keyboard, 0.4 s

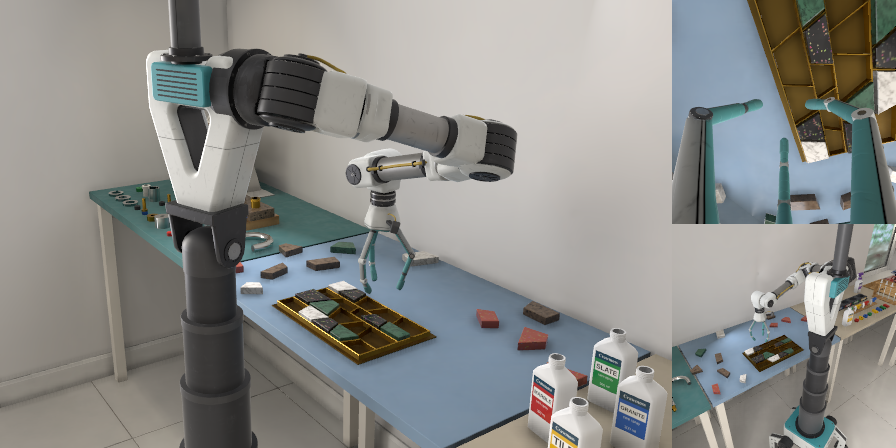R 112 690 1630, 0 100 0, -97 0 22, 75, tips 0 -44 200, 38 22 199, -38 22 199. Base. Camera 752, 0 31 95, 100 0 0

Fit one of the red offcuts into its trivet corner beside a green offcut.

> d103 s38 q18
